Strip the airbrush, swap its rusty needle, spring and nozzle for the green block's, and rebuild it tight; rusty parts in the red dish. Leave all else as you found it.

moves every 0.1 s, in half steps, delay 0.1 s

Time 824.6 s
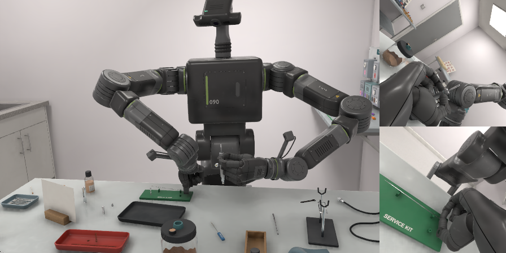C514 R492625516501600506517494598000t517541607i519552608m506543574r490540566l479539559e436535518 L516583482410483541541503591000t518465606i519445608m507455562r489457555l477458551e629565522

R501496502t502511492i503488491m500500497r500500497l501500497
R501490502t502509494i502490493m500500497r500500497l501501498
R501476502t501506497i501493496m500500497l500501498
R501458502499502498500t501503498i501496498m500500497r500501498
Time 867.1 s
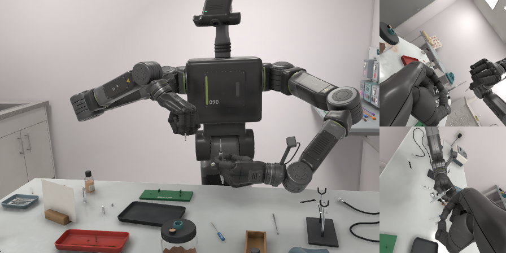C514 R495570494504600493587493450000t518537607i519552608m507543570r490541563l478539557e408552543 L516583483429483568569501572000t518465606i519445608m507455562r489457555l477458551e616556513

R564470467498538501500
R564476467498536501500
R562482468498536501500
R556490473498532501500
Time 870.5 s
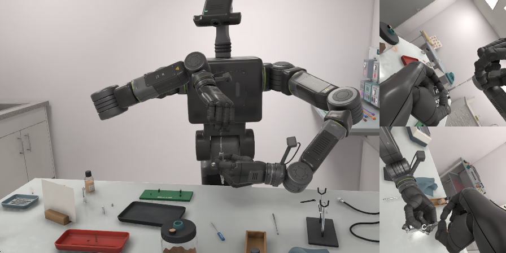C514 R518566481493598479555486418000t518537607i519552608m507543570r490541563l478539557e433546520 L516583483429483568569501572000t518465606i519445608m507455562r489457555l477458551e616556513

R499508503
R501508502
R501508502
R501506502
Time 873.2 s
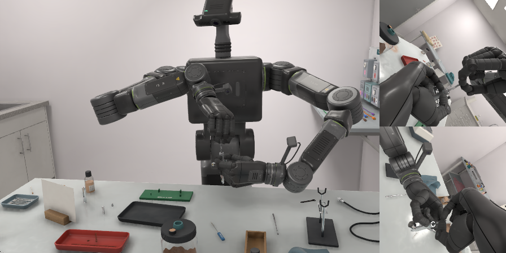C514 R518574481493597478555486418000t518537607i519552608m507543570r490541563l478539557e432551521 L516583483429483568569501572000t518464606i519445608m507455562r489457555l477458551e616556513

R501518502
R501514502
R499510503 Lt503481490i505521482
R499506503
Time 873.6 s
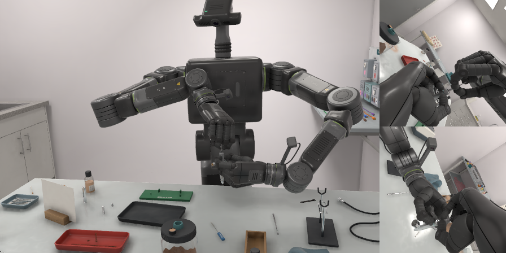C514 R518578481493597478556486418000t518537607i519552608m507544570r490541563l478539557e431553522 L516583483429483568569501572000t518465606i519445608m507455562r489457555l477458551e616556513

hold
hold
hold
Rt500504498i501497498
Rt500506497i501495497m500500498r500500497l501501498
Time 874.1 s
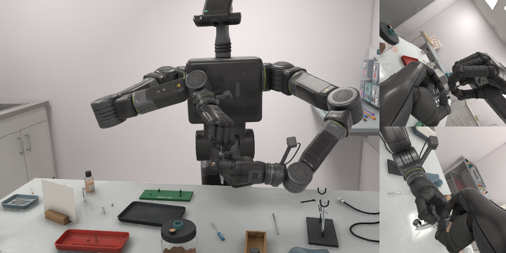C514 R518579481493597478556486418000t518537607i519552608m507544570r490541563l478539557e431554522 L516583483429483568569502572000t518465606i519445608m507455562r489457555l477458551e616556513

Rm500500497
Rm500500497l501501498
Rm500500497r500500497l500501498
Rm500500497l500500498
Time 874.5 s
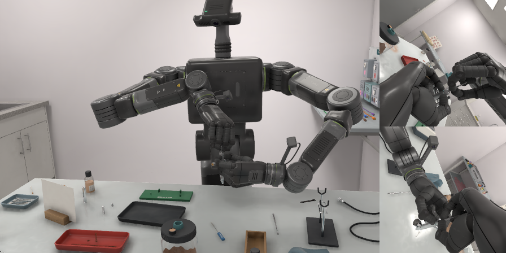C514 R518579481493597478556486418000t518537606i519552608m507544568r490541561l479540555e431554522 L516583483429483568569502572000t518465606i519445608m507455562r489457555l477458551e616556513

hold
Rm500500497r500501498l500501498
hold
R501500502
Rm500501498r500501499l500500499
R499502503
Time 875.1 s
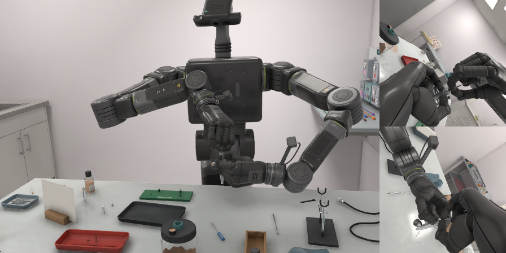C514 R518579481493597478555486418000t518537606i519552608m507544564r490542557l478542552e431554522 L516583483429483568569502572000t518465606i519445608m507455562r489457555l477458551e616556513

R499502503
R499504503
hold
hold
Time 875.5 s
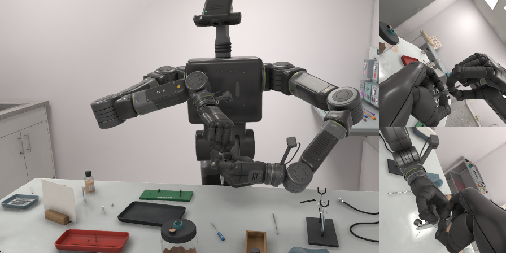C514 R518580481493597478555486418000t518537606i519552608m507545563r490542556l478542551e431554522 L516583483429483568569502572000t518465606i519445608m507455562r489457555l477458551e616556513

R501500502t500506497i501494497r499501499
Rt500507496i502493496
Rt500508496i502492496
hold
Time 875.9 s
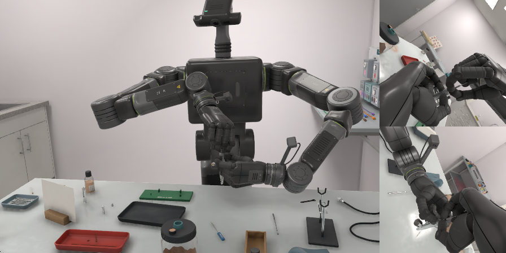C514 R518580481493597478555486418000t518537606i520552608m507545563r490543556l478542551e431554522 L516583483429483568569502572000t518465606i519445608m507455562r489457555l477458551e616556513

Rt500505498i498496498
Rt501504498i496498498
R500500500t501504498i497498498
R497500499t502505498i500496497
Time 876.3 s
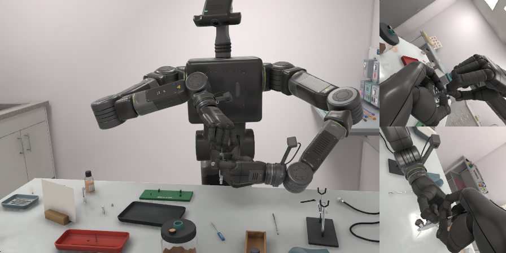C514 R518581481493597478556486418000t517540605i521549607m506545562r490543556l478542551e431554522 L516583482429483568569502572000t517464606i519445608m507455562r489457555l477458551e616556513

Rt502506497
Rt502507497i501494496
Rt501507497
hold
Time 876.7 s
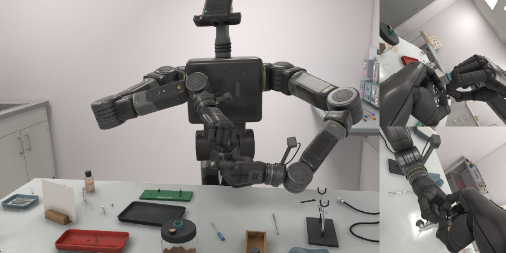C514 R518581481493597478556486418000t517540605i521549607m506545562r490543556l478542551e431554522 L516583482429483568569502572000t517464606i519445608m507455562r489457555l477458551e616556513

R497500499
hold
R497502497i501493496
hold
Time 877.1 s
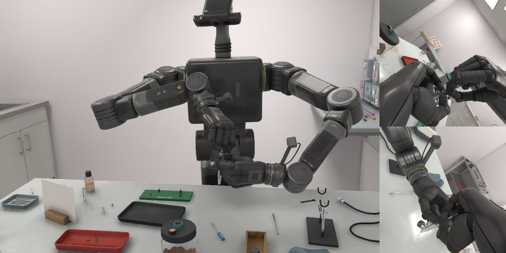C514 R518581481493597478556486418000t516540605i520549607m506545562r490543556l478542551e431555522 L516583482429483568569502572000t517464606i519445608m507455562r489457555l477458551e616556513

hold
hold
R495502498
hold
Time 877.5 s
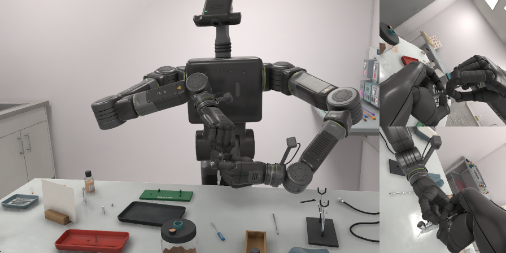C514 R518581481493597478556486418000t516539605i520549607m506545562r490543556l478542551e431555522 L516583482429483568569502572000t517464606i519444608m507455562r489457555l477458551e616556513

hold
R495504498
hold
R495504498
hold
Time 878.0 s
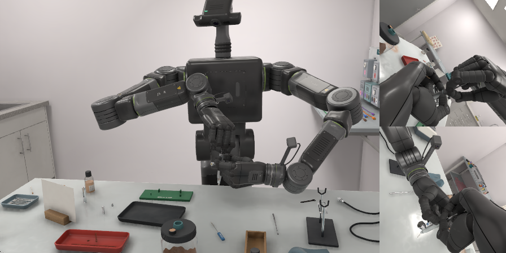C514 R518581481493597478556486418000t516539605i520549607m506545562r490543556l478542551e431555522 L516583482429483568569501572000t516464606i519444608m507455562r489457555l477458551e616556513

hold
R495504498
R495506498
Lt505481490i505521481
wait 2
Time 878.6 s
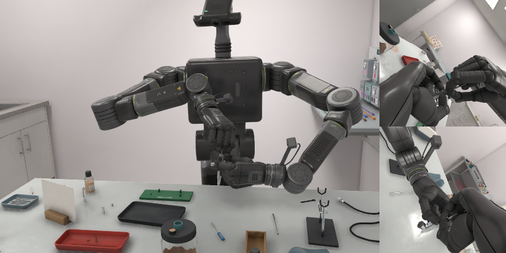C514 R518582481493597478556486418000t516539605i520549607m506545562r490543556l478542551e431555522 L516583482429483568569501572000t516464606i519444608m507455562r489457555l477458551e616556513

R495502498t502507497i501496496m500500502r500500501
R495500498t502501499i500503498m500498504r500499502l501499503
Rt502494502i499511500m500499509r500499505l501497505
Rt501492502i498513501m500499508r500498505l500498504
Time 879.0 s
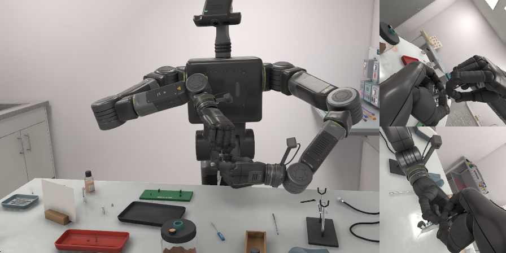C514 R518581481493597478556486418000t516540604i520550607m506544563r490542557l478541553e431555522 L516583482429483568569501572000t516464606i519444608m507455562r489457555l477458551e616556513

Ri498513501m500500507
R496504500t500496500i498510501m500500505r500500502l501500502
Ri499503501m500500505r500500502l501500502
Ri500499501m500500506r500500502
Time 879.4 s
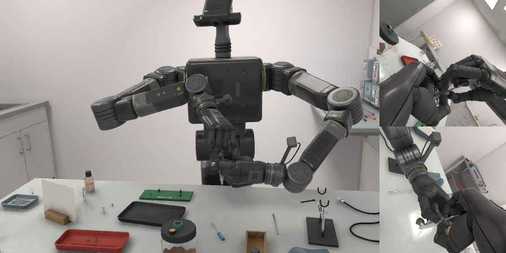C514 R518582480492597478555486418007t517532606i518565607m506544571r490541562l478539557e431555523 L516583483429483568569502572000t517464606i519445608m507455562r489457555l477458551e616556513

Rm499500506r500500502l500500502
Rm499501504r500500502
Rl500500502
R501494502t500498500i500501499m500500501
